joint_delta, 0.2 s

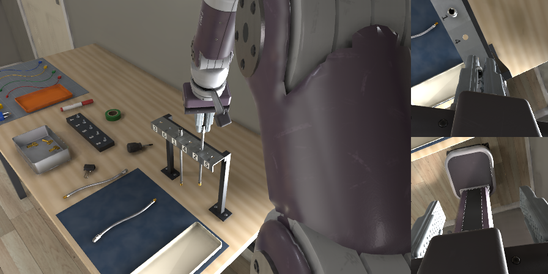R joints -14 8 21 126 0 25 14, 329 -122 384, 0 0 -100, 0 -100 0, 94. L joints -28 44 17 83 1 17 -1, 524 -54 306, 27 -15 -95, -47 -88 0, 10. Torso joints 936. Camera 50 316 738, 62 -49 -61, -60 -80 4

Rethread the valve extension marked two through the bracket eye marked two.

R500500500500501500499500 L498550503465497499504490
